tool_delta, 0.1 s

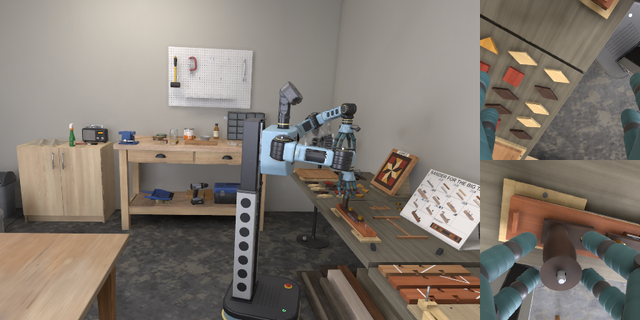R 598 543 1723, 3 100 -4, 32 -5 -95, 37, tips 18 -27 131, 19 26 131, -19 26 131, -19 -26 131. L 627 313 1925, 0 100 -1, -84 0 -55, 112, tips 18 66 131, 19 -66 131, -19 -66 131, -19 66 131. Base. Camera 660, 1 21 98, 100 -4 0

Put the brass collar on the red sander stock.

R498504466500500500501t500500500i500501500m500500500r500499500 L500500500t500500500i500500500m500500500r500500500 B500500500
